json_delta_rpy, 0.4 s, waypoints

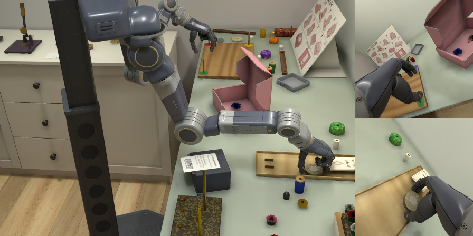R 563 -369 22, 0 0 -100, 100 2 0, 63, tips 15 8 124, 24 86 126, 6 85 125, -10 41 66, -22 39 60. L 426 316 173, 13 -4 -99, -94 30 -14, 50, tips 15 -14 124, 24 -79 125, 6 -79 126, -10 -40 66, -22 -39 60. Base. Camera -138 -1388 978, 21 82 -54, 96 -27 -4

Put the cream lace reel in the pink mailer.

{"right": {"position": {"x": -0.3, "y": 0.1, "z": 0.1}, "grip": 0.41, "thumb": {"thumb_x": 0.0, "thumb_y": 13.9, "thumb_z": 0.0}, "index": {"index_x": 0.0, "index_y": -11.3, "index_z": 0.0}, "middle": {"middle_x": 0.0, "middle_y": -12.0, "middle_z": 0.0}, "ring": {"ring_x": 0.0, "ring_y": 0.0, "ring_z": -0.9}, "little": {"little_x": 1.0, "little_y": 0.1, "little_z": -0.1}}, "left": {"position": {"x": -0.2, "y": -0.1, "z": 0.0}, "thumb": {"thumb_x": 0.1, "thumb_y": 0.0, "thumb_z": 0.0}, "index": {"index_x": 0.2, "index_y": 0.1, "index_z": -0.4}, "ring": {"ring_x": -0.1, "ring_y": 0.3, "ring_z": -0.1}, "little": {"little_x": -0.1, "little_y": -0.2, "little_z": -0.7}}}
